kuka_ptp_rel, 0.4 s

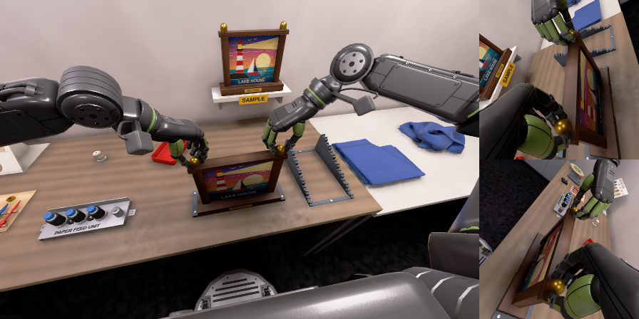R joints 111 60 -96 110 126 -68 -40, 396 -173 248, 0 -1 -100, 6 100 -1, 18, tips 14 31 124, 22 64 125, 4 63 125, -12 59 122, -28 61 109. L joints 113 47 -95 124 96 -56 21, 387 60 248, 0 0 -100, -52 85 0, 17, tips 14 -31 124, 22 -64 126, 4 -62 125, -13 -57 122, -28 -58 110. Torso joints 435. Base. Camera 101 -13 552, 66 -10 -74, -15 -99 0

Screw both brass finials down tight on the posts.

R: PTP_REL {A1 11.84, A2 4.04, A3 -9.47, A4 14.84, A5 -25.19, A6 9.50, A7 52.08}
R: GRIP(3.3)
R: SET_thumb({thumb_x 0.9, thumb_y -0.1, thumb_z 0.2})
L: PTP_REL {A1 -10.01, A2 -5.05, A3 8.52, A4 -15.17, A5 23.51, A6 -12.21, A7 -51.60}
L: GRIP(2.1)
